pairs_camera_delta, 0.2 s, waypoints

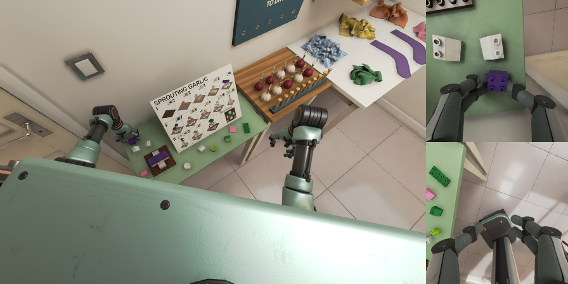R 284 28 704, 0 43 90, 82 52 -24, 47, tips 0 -33 145, 12 32 146, -12 31 146. L -438 -13 895, 0 44 90, -93 33 -16, 27, tips 0 23 145, 12 -21 146, -12 -22 147. Base. Camera 1561, 0 -43 -90

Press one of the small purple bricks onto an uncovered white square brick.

R: position x=+0 y=+0 z=+0 grip=+1 thumb thumb_x=+0 thumb_y=-1 thumb_z=+0 index index_x=+0 index_y=+0 index_z=+0 middle middle_x=+0 middle_y=+1 middle_z=+0 | L: position x=+1 y=-1 z=-2 grip=-17 thumb thumb_x=+0 thumb_y=-27 thumb_z=-12 index index_x=+0 index_y=+21 index_z=-8 middle middle_x=+0 middle_y=+19 middle_z=-8 | base forward=+0 left=+0 turn_left=+0.0
